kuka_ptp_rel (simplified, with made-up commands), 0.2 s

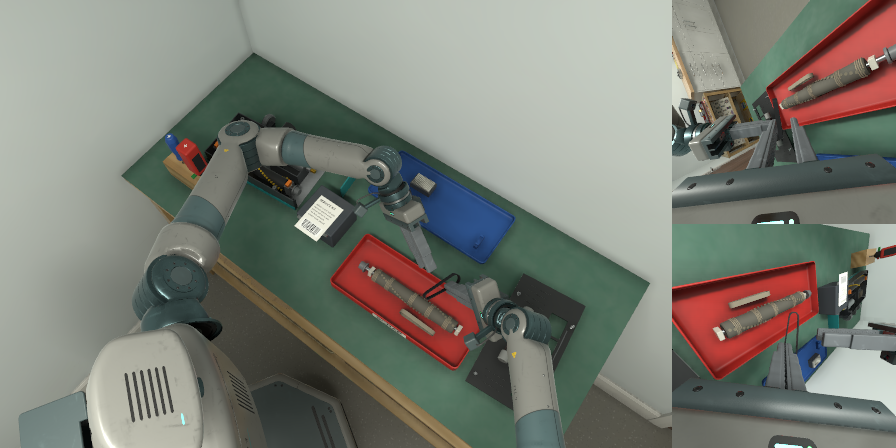R joints 79 15 -92 80 -67 51 -134, 619 146 127, -15 67 -73, -4 73 68, 1. L joints 51 59 -52 110 100 -63 51, 581 211 165, 14 -69 -71, -15 69 -71, 26. Torso joints 748. Base. Camera 299 -163 1297, 10 44 -89, 93 -35 -7

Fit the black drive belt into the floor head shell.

R: PTP_REL {A1 -0.58, A2 -0.67, A3 0.51, A4 -0.60, A5 -0.16, A6 -0.35, A7 -1.06}
R: GRIP(0.0)
L: PTP_REL {A1 -0.25, A2 -0.83, A3 -0.44, A4 -0.20, A5 -0.95, A6 0.46, A7 0.34}
